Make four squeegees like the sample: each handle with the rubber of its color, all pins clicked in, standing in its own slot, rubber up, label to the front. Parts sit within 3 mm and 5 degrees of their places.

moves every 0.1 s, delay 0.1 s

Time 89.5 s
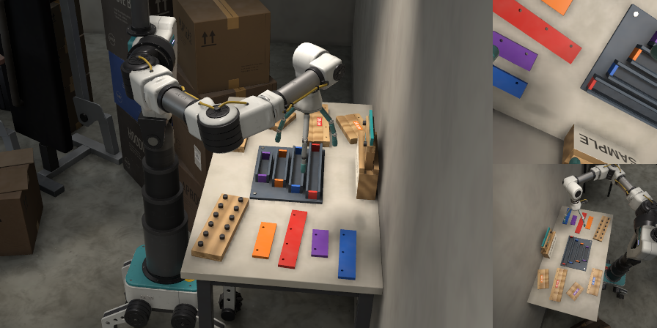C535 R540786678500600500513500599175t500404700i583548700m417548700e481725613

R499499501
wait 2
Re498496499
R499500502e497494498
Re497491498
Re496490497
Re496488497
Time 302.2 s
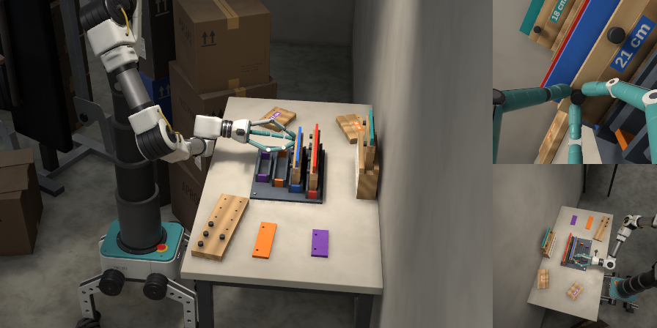C535 R535821749599510488490600502018t500487699i514509699m486509700e432779682

Rt500494501i502501500m497501500
hold
Ri500499500
R495500502
R490501502
R486501503e497499496
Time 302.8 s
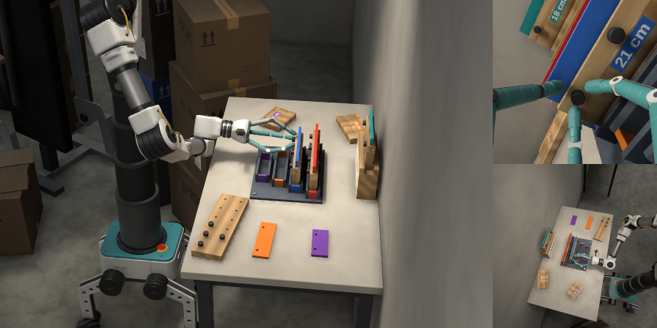C535 R535821749599510488490600502026t500481700i517510699m483510700e432779682

R485500504
R490496510
R497493515
R502493515
R506495509
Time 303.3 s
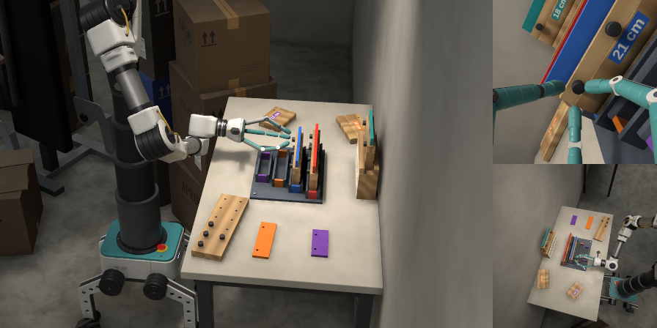C535 R531821751599510489490600502026t500481700i517510699m483510700e431779682

R509496504
R511497500
R514497499
R516497499
R515498500
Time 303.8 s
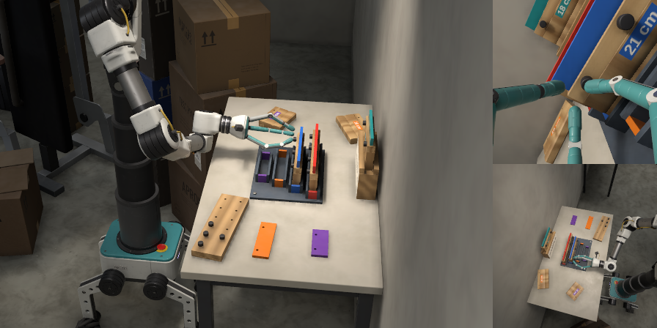C535 R535820753599510488491600502026t500481700i517509699m483510700e433780684

R515497500
R514498500
R513497500i501502504
hold
Ri502503506
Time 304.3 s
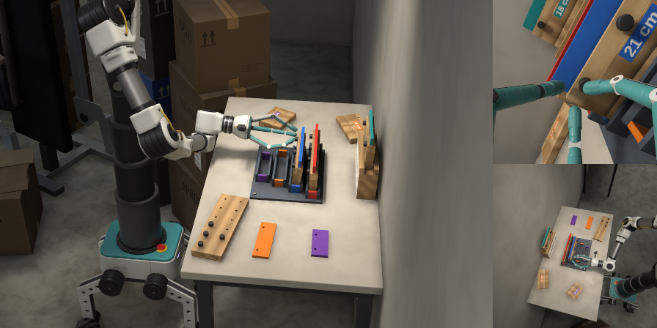C535 R536820752599511488490599502025t500481700i515508696m483510700e434780685

Ri503503506
Ri503503506
R512498501t500494500i510507506m495503500
R510498501t500488500i516511506m490505500
R504497501500499500500t500484500i524516505m486508499
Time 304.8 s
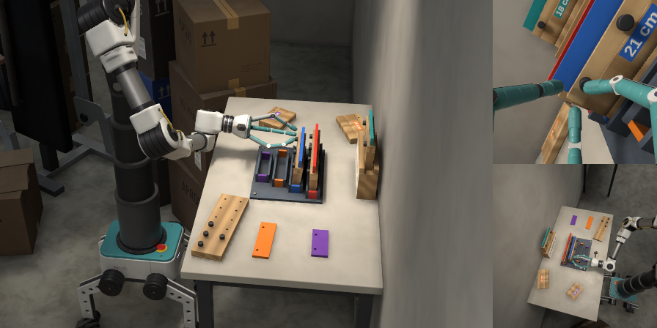C535 R536819753599511488490599502034t500475700i517509698m478513700e434780685

R497496501500499501500t500483500i531520504m485508499
R487491500500499504500t500483500i539525502m485509500
R478481500501499508500t500483500i540524499m485509500e492492481
R473468504502501512500t500483500i511506498m485509500e493491481
R477458507505503516500t500483500i502500499m485509500e499492488
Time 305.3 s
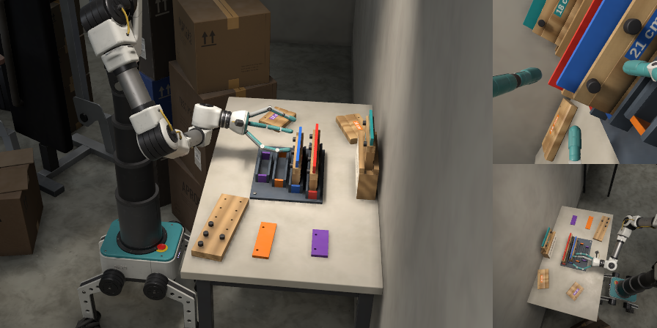C535 R532816753598517488484599502100t500450700i559536700m457525700e432779682

R488458509508507522500t500483500i501499500m484509500
R498464512512511528500t500485500i506502500m487508500
R506474515515515533500
R510483518518518538500i503502500
R512489519520519541500
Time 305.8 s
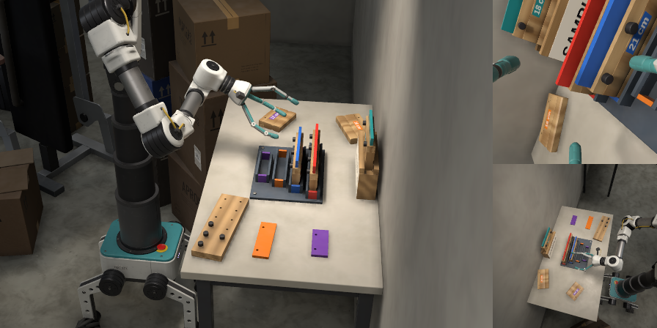C535 R530804756580556481449582525134t500426700i564536700m437537700e439779689

R513491519521520543500m499500500
R513493518521520543500
R513494518521519542500e544484554
R514495518520521540500e549469535
R515495519519524535500e549460522
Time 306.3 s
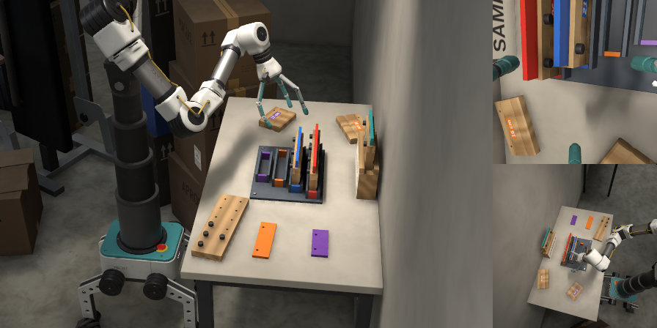C535 R532805763535593486427536558134t500426700i564537700m437537700e453778708

R516495521517530528500e543459516
R516496525513537519500e534463514
R516497529509543510500e529466512
R517498532505547504500e527465509
R518498533502550501500e526463508
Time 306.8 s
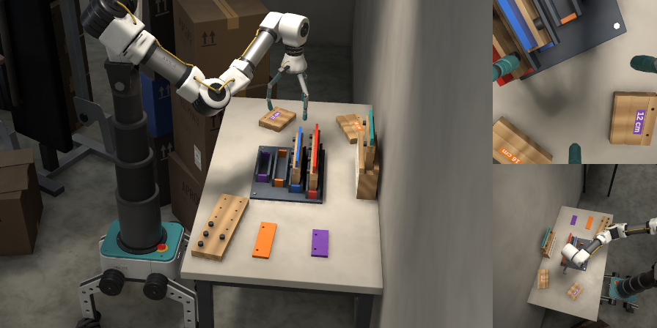C535 R537805773501600499459501591134t500426700i564537700m437537700e470762716

R518498533501551500500e524465512
R518499534501552500500e518475524
R519499534501552500500
R518500535501552499500
R518501534500552499500
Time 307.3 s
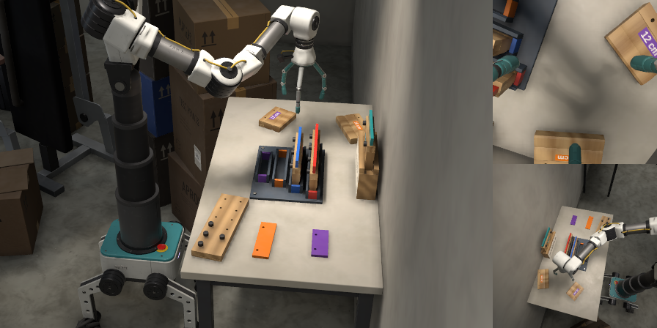C535 R545804786499600500529500596134t500426700i564537700m437537700e478750724

R518503534500552499500
R518505534500552499500
R517506533500550499500
R515506530500545499500e504478541
R513505525500537499500e503477533
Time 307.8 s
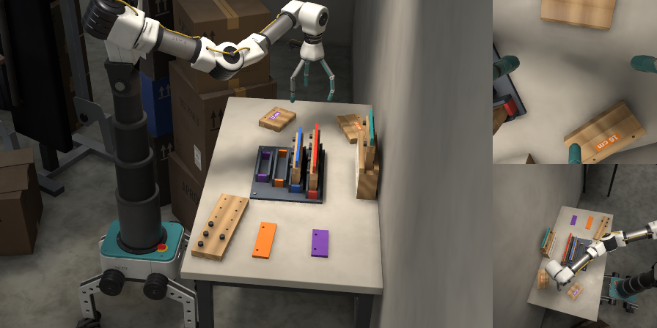C535 R554807801499600500589500546134t500426700i564537700m437537700e480745748

R509504517500527499500e503481523
R505502511500518499500
hold
R500499503
hold
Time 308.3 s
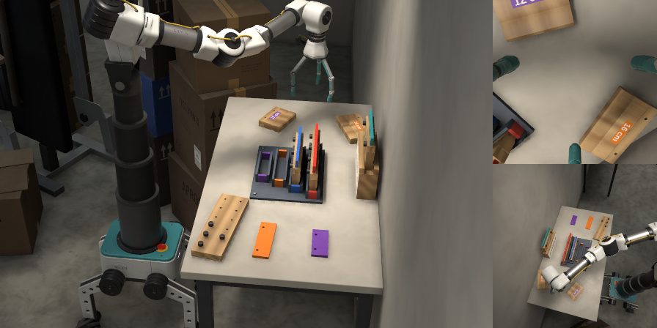C535 R557808806500600500597500522134t500426700i564537700m437537700e480740754

hold
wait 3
R498499499
hold
hold
hold
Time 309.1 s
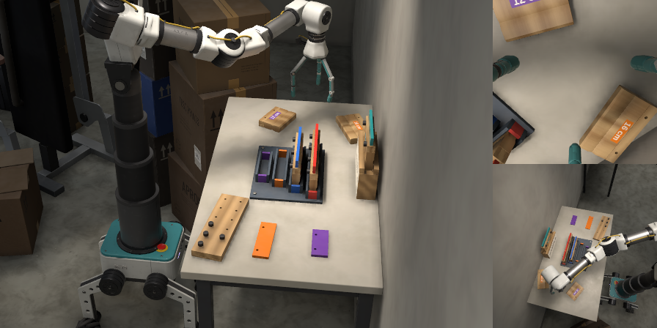C535 R557808805500600500598500522134t500426700i564537700m437537700e480741754

hold
B503500500
B514500500
B529501500
B542501500
B551501500
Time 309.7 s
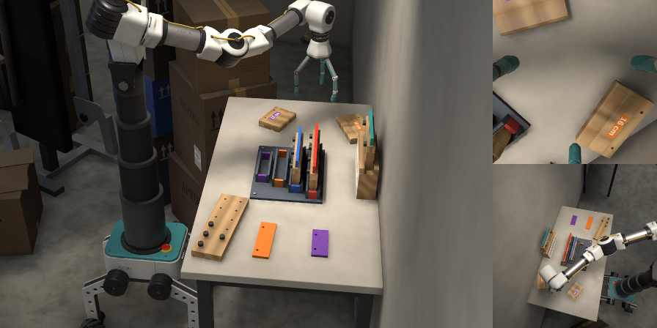C535 R562808805501600500598499522134t500426700i564537700m437537700e486741753

B555500500
B552500500
B544500500
B531501500
B516501500
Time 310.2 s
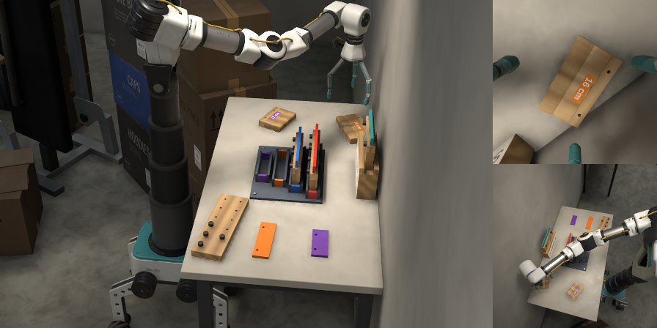C535 R592809801500600500598500522134t500426700i564537700m437537700e516741749

hold
hold
hold
hold
hold
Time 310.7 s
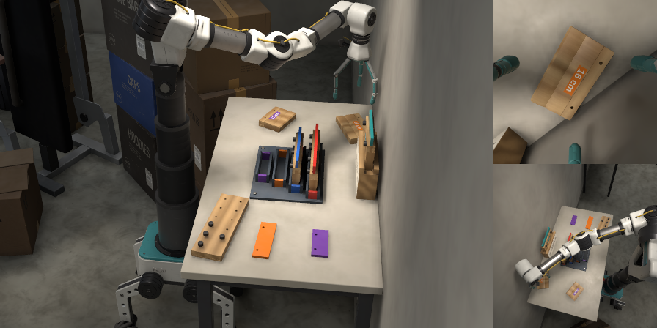C535 R594808801500600500598500522134t500426700i564537700m437537700e517741749

hold
hold
R499502500e499503505
R499509500e496512510
R498519500e494523513
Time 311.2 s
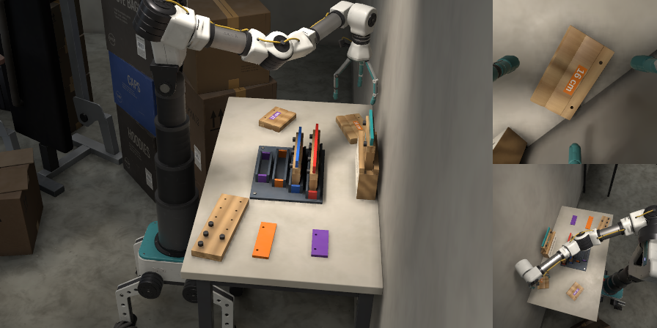C535 R594809801500600500598500522134t500426700i564537700m437537700e517742750

R498527500e493530515
R498532500e493532515
R498529501e494530514
R498527500e495528512
R499523501e497526510
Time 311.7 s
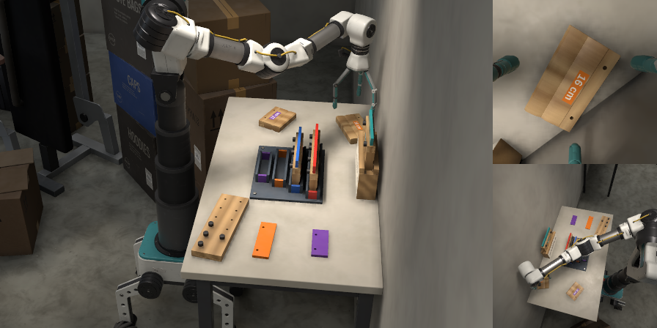C535 R594820801500600500598500522134t500426700i564537700m437537700e514755755

R499523500e497527510
R499520500e497527510
Re497519510
hold
hold
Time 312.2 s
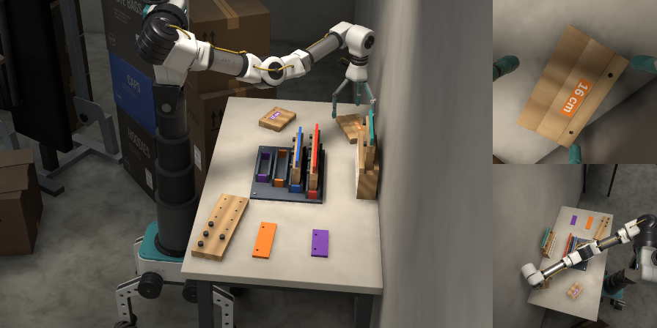C535 R594828801500600500598500522134t500426700i564537700m437537700e513764758

hold
hold
R502503501
R506508501e506485502
R509516501e510478503
